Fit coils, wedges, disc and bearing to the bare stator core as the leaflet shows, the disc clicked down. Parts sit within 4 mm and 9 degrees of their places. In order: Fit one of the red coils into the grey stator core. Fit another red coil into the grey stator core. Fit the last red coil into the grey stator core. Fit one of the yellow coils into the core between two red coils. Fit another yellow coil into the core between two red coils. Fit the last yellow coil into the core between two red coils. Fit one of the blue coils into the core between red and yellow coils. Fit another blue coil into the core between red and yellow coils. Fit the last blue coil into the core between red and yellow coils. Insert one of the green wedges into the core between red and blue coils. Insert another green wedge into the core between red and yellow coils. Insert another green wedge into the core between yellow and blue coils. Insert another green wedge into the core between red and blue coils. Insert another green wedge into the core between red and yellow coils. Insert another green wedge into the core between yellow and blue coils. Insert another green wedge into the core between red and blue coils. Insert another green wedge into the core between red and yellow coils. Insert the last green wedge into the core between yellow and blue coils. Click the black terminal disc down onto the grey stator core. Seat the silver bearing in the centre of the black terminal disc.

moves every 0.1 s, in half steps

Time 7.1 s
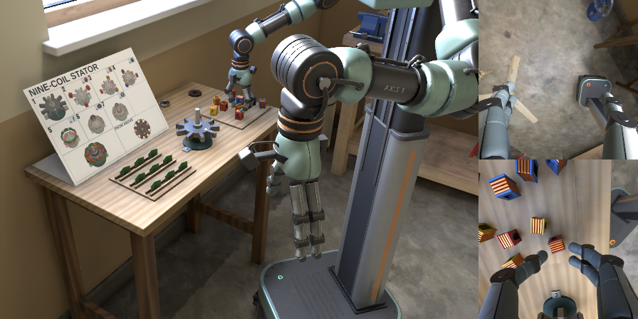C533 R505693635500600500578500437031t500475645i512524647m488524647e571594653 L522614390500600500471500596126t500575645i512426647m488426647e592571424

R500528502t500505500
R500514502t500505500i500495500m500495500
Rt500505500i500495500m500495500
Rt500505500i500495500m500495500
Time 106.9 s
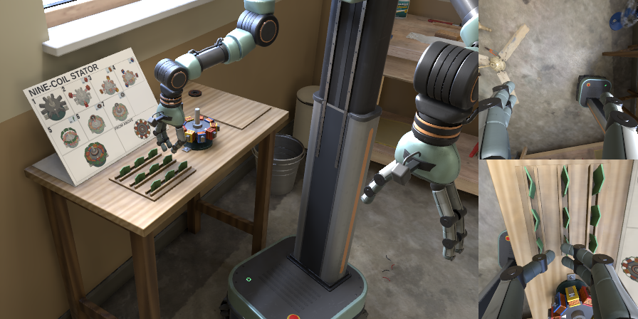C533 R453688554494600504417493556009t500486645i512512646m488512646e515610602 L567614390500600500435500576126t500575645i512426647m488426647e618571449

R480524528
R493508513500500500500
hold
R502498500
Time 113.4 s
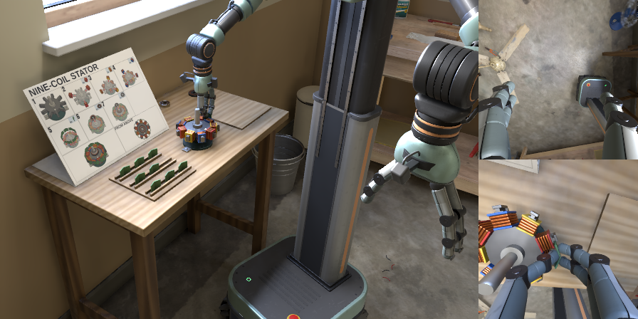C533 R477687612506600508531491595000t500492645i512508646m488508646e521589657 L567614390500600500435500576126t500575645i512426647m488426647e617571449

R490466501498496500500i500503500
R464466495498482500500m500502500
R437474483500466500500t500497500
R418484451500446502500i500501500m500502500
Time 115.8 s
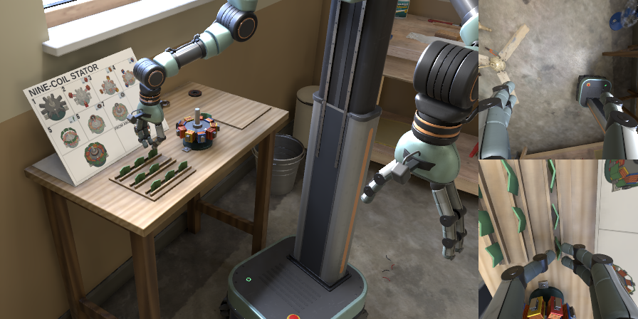C533 R438692565495600504418493557008t500487646i512512647m488512647e501608609 L567614390500600500435500576126t500575645i512426647m488426647e618571449

R500526506500496500500
R500532506498496502500t500505500i500495500m500496500
R500524506t500506500i500494500m500495500
R502510504500498500500t500506500i500494500m500495500
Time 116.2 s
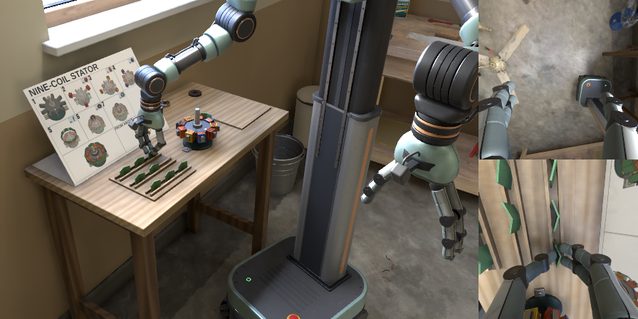C533 R437697566494600504417493555004t500489646i512510647m488511647e500608608 L567614390500600500435500576126t500575645i512426647m488426647e618571449

Rt500505500i500495500m500494500
Rt500505498i500496498m500497499
Rt500510495i500492496m500493497
R500496502t500515491i500488493m500490494
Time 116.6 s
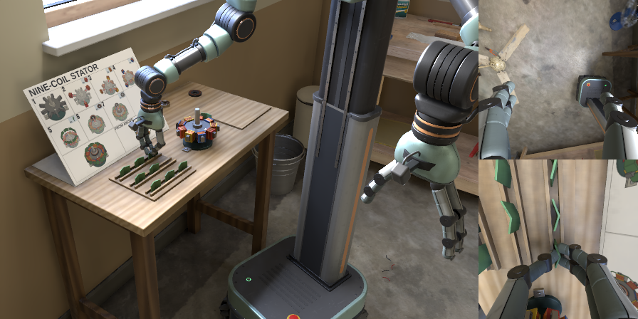C533 R437697566494600504417493555000t500493646i512506647m488507647e500608608 L567614390500600500435500576126t500575645i512426647m488426647e618571449

R500484504m500489494
R502470504t500514493i500488495m500489495
R505460510500504500500
R512456523500508500500
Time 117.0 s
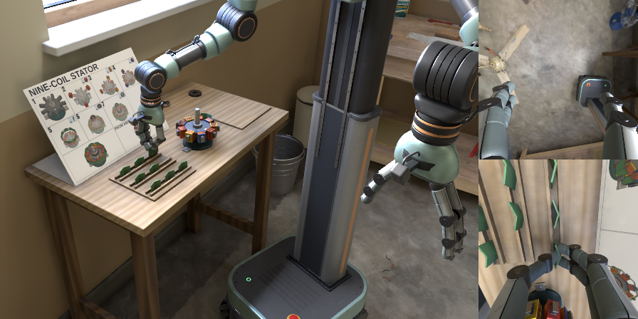C533 R438692567494600504417493555000t500494645i512506647m488506646e501608610 L567614390500600500435500576126t500575645i512426647m488426647e618571449

R530440555500520500500
R548430582500532500500
R562436607500540500500
R569456618500546500500
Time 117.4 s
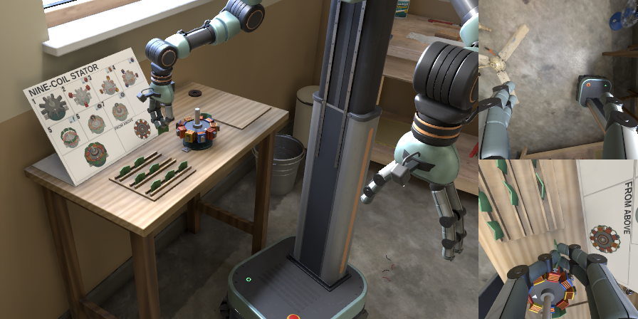C533 R446680581495600505430492571000t500494645i512506647m488506646e508605630 L567614390500600501435500576126t500575645i512426647m488426647e618571449

R571480620502548498500
R567496616502546498500
R562508605502542498500
R551514590500536498500
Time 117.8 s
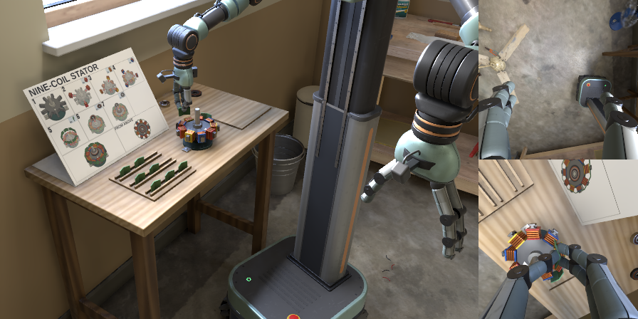C533 R459677602497600508453492588000t500494645i512506647m488506646e512591655 L567614390500600500435500576126t500575645i512426647m488426647e618571449

R533516559500522500500
R519514534500512500500
R507514511
R502514504
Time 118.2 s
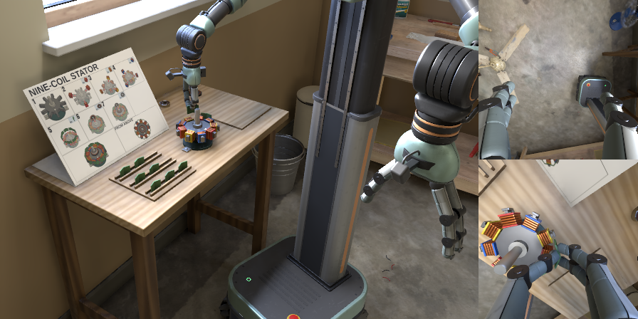C533 R465681613498600508466492594000t500494645i512506647m488506646e512586661 L567614390500600500435500576126t500575645i512426647m488426647e617571449

hold
R500504502
hold
R502500502
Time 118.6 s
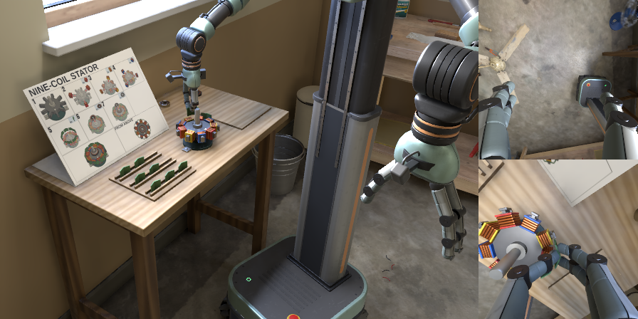C533 R465683612498600508466492594000t500494645i512506647m488506646e513587660 L567614390500600500435500576126t500575645i512426647m488426647e617571449

hold
hold
Ri500487494
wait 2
R500500500500498502500
R500500498500496504500
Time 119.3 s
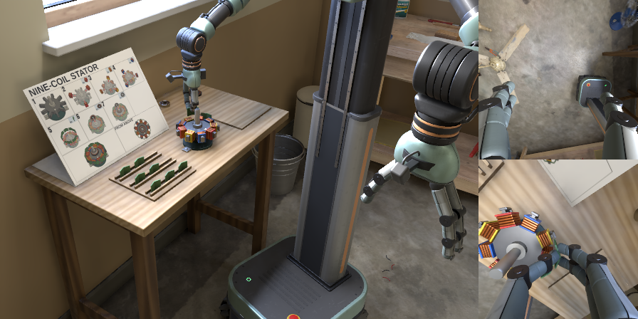C533 R465683612498600508465492593000t500494645i512506647m488506646e514587660 L567614390500600500435500576126t500575645i512426647m488426647e617571449

R502502498500496504500
R504506500
R502510500
R500512500
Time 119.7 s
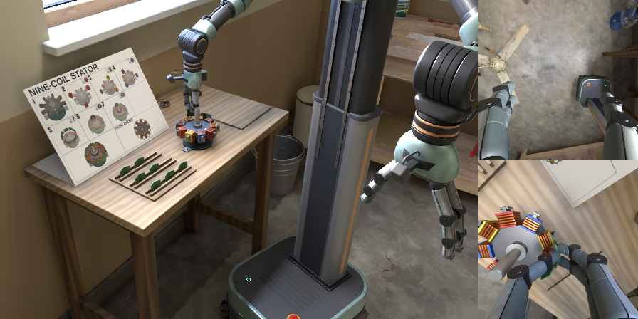C533 R465684612496600508464491593000t500494645i512506647m488506646e515588658 L567614390500600500435500576126t500575645i512426647m488426647e617571449

R500512502
R502512502
R502510502
R502510502
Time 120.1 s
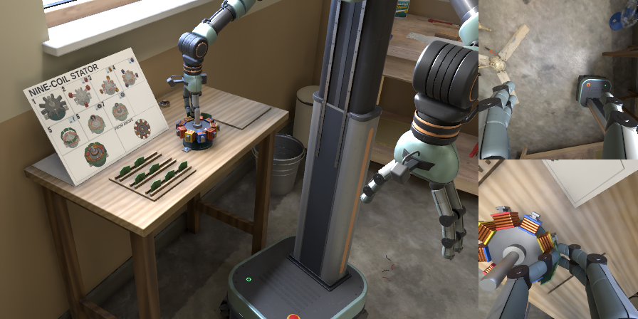C533 R465687612496600508464491593000t500494645i512506647m488506646e516589657 L567614390500600500435500576126t500575645i512426647m488426647e617571449

R500506502
hold
R500500502
hold
hold
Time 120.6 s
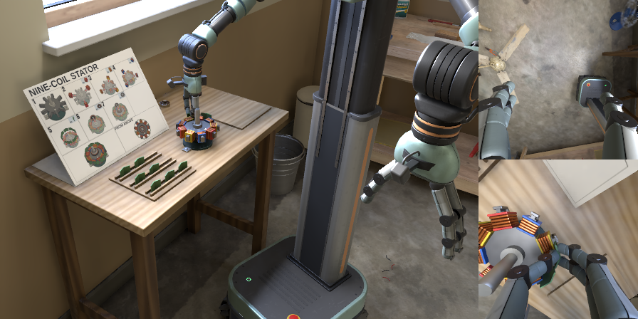C533 R465688612496600508464491593000t500494645i512506647m488506646e516590656 L567614390500600500435500576126t500575645i512426647m488426647e617571449

hold
Rt500507497i500493497m500495498
R500498504t500499500i500499500m500499500
R500494504t500499500i500502500m500501500
R500488502t500498500i500503500m500503500
R500476500t500497500i500504500m500504500
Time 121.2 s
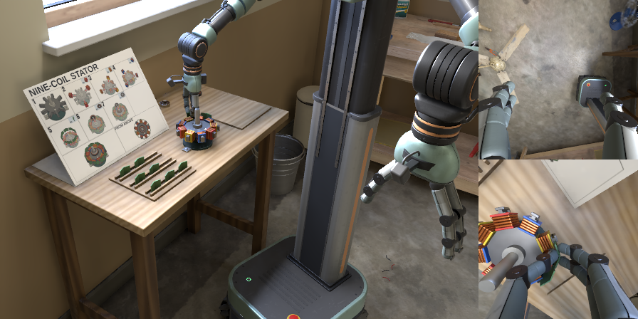C533 R465686612496600508464491593000t500492646i512508647m488508646e516589657 L567614390500600500435500576126t500575645i512426647m488426647e617571449

R494468496500498500500t500495500i500505500m500505500
R478466476500492500500
R462472449500484500500m500502500
R467484413500474500500
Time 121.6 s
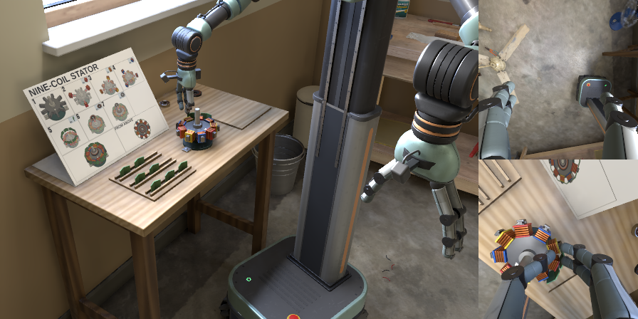C533 R460680605495600508457491590008t500487646i512512647m488512647e513590656 L567614390500600500435500576126t500575645i512426647m488426647e617571449

R481492384500466498500
R498496369500464498500
R506500368498464500500
R515510367498462500500
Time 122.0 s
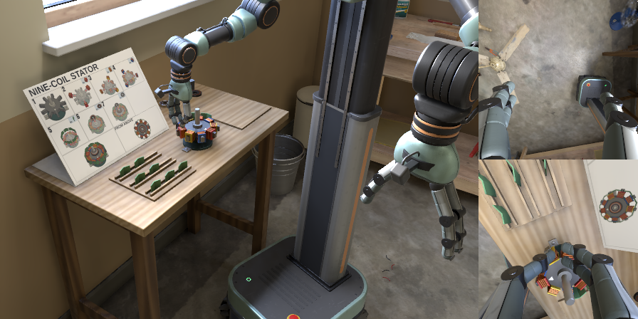C533 R459680578494600506435492576008t500487646i512512647m488512647e519605631 L567614390500600500435500576126t500575645i512426647m488426647e618571449

R518522369500462500500
R520540377500464498500
R517552389498468498500
R510544423498478500500
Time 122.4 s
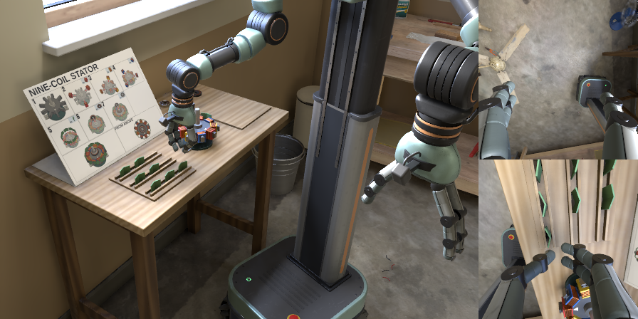C533 R462687555495600505420493560008t500487646i512512647m488512647e523609603 L567614390500600500435500576126t500575645i512426647m488426647e618571449

R505528456498486502500
R503512486
R502502498
hold
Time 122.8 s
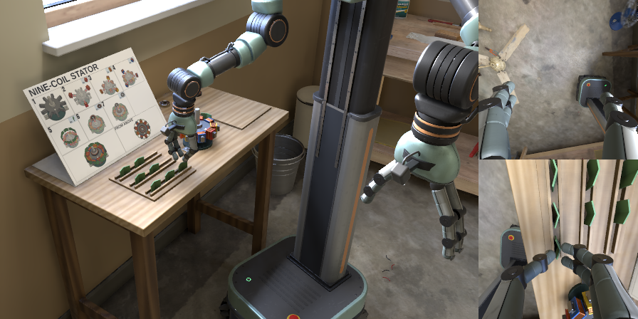C533 R463691549494600504417493555008t500487646i512512647m488512647e523609598 L567614390500600500435500576126t500575645i512426647m488426647e618571449

hold
hold
R500508502500500498500
R500516504
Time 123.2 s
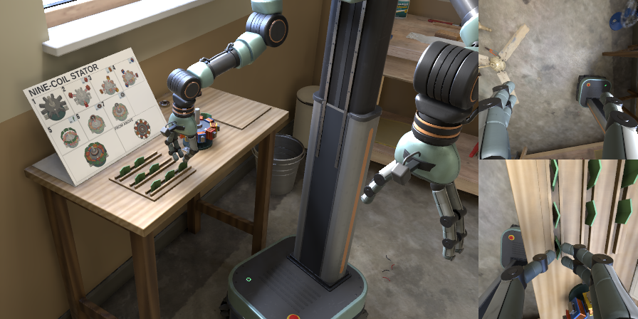C533 R463692549494600504416493555008t500487646i512512647m488512647e523609598 L567614390500600500435500576126t500575645i512426647m488426647e618571449

R498526506
R499532508t500505500i500495500m500496500
R500524506t500506500i500494500m500495500
R500510502500500500500i500494500
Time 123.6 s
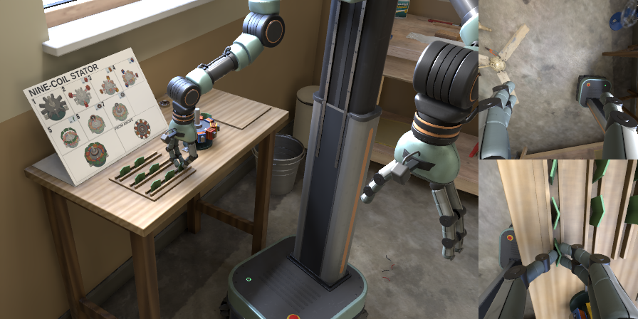C533 R463698550495600504417493555000t500491646i512509647m488508647e521609598 L567614390500600500435500576126t500575645i512426647m488426647e618571449

Rt500505500i500494499m500495500
R500498502t500504498i500496498m500497499
Rt500509495i500493496m500493497
R500496504t500514492i500489495m500490495
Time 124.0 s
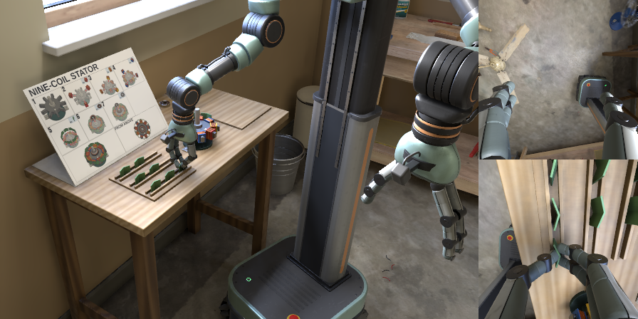C533 R463698550495600504417493555000t500493645i512506646m488506646e520609597 L567614390500600500435500576126t500575645i512426647m488426647e618571449

R500484504t500514492i500489495m500490495
R500470504m500490495
R499460510t500513493
R498456526
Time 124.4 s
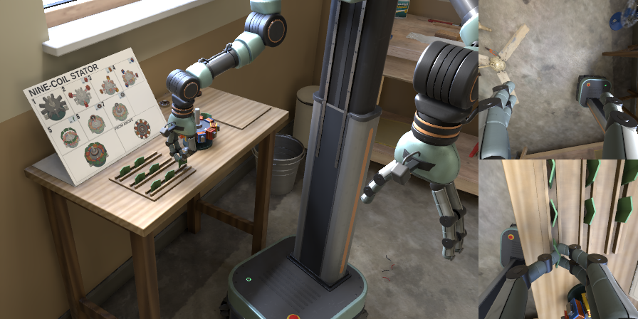C533 R462692550495600504417493555000t500494645i512505646m488506646e522609599 L567614390500600500435500576126t500575645i512426647m488426647e618571449

R493442562500498500500
R488428595
R484438621502496500500
R483456633502494500500
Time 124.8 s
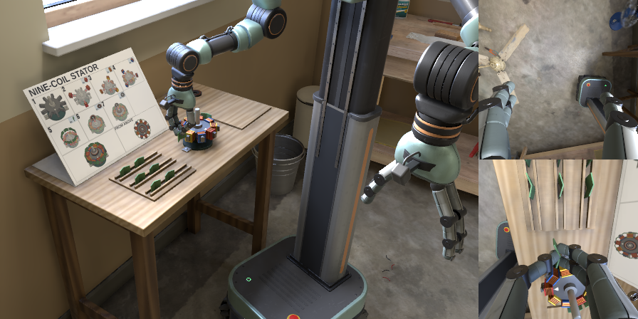C533 R460679571494600505415492553000t500494645i512505646m488506646e523608616 L567614390500600501435500576126t500575645i512426647m488426647e618571449

R481478639
R481494633500496500500
R484508623500496500500
R485514607500496500500
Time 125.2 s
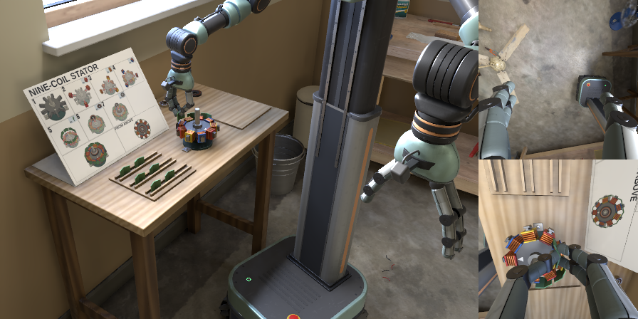C533 R457678597494600505414492550000t500494645i512505646m488506646e514597647 L567614390500600500435500576126t500575645i512426647m488426647e618571449

R490514573
R495514542
R501514516
R502512506502498502500
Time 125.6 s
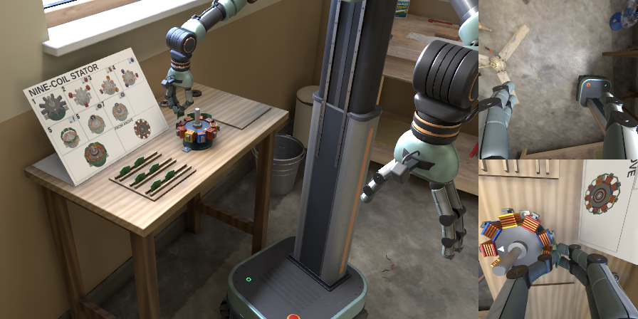C533 R456682605494600505413492549000t500494645i512505646m488506646e510591655 L567614390500600500435500576126t500575645i512426647m488426647e617571449

R502510502
hold
hold
R500500502
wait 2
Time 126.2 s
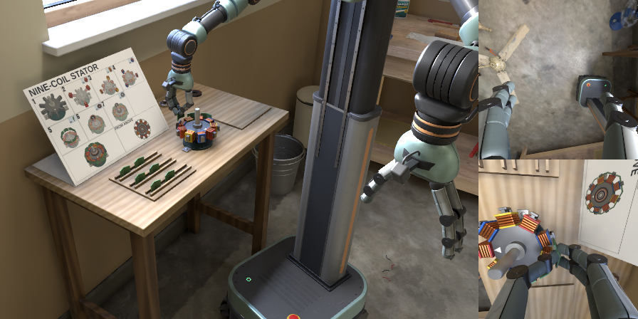C533 R455683605493600505413491549000t500494645i512505646m488506646e511592654 L567614390500600500435500576126t500575645i512426647m488426647e618571449

hold
R502500500498504500500
R506500500498510500500
R506502502498512500500
R504504502500510500500
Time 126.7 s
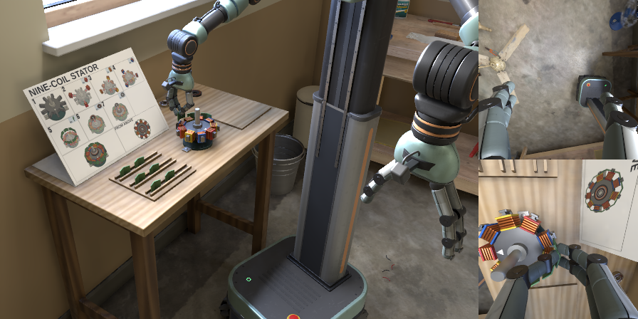C533 R456683605493600505416492553000t500494645i512505646m488506646e511592654 L567614390500600500435500576126t500575645i512426647m488426647e618571449

R502508502500506500500
R502510500
R502510502
R500510502
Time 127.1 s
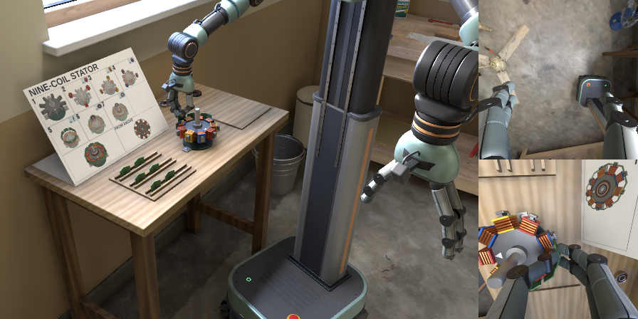C533 R456685605493600505417492556000t500494645i512505646m488506646e512593652 L567614390500600500435500576126t500575645i512426647m488426647e618571449

R500512502
R500512500
R502508500
R500504502
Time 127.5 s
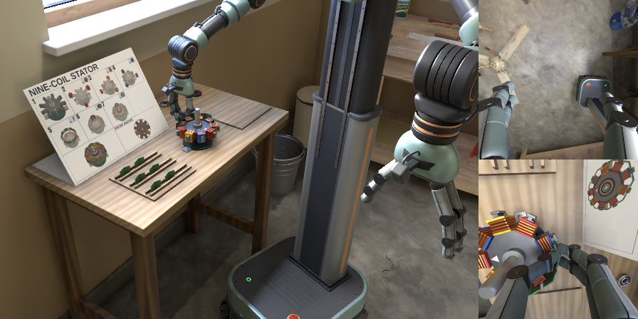C533 R456687605493600505417492556000t500494645i512505646m488506646e513594651 L567614390500600500435500576126t500575645i512426647m488426647e618571449

Rt500512494m500489495
hold
hold
Rt500506497i500495498m500494498
Rt500501500i500499500m500499500
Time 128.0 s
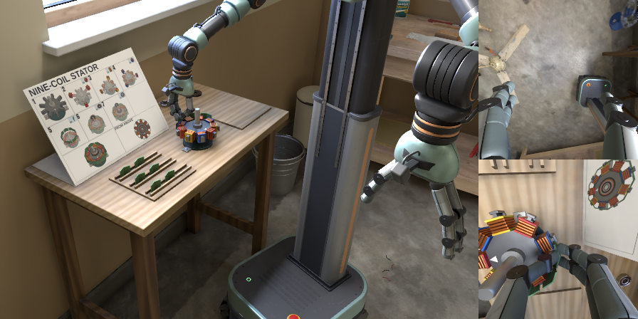C533 R456688605493600505417492556000t500494645i512505646m488506646e512594651 L567614390500600500435500576126t500575645i512426647m488426647e618571449

R500494502t500499500i500502500m500502500
R500488502t500498500i500503500m500503500
R500476502t500497499i500504499m500504499
R500466496m500503500
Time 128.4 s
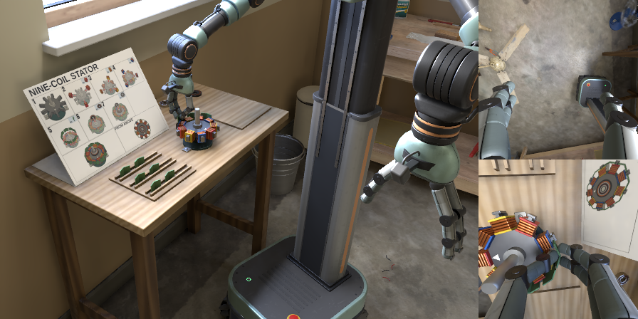C533 R456685605493600505417492555000t500491645i512508646m488509646e512593652 L567614390500600500435500576126t500575645i512426647m488426647e618571449

R494466473t500497500i500503500
R486474447t500497501
R479484410m500501501
R475492386
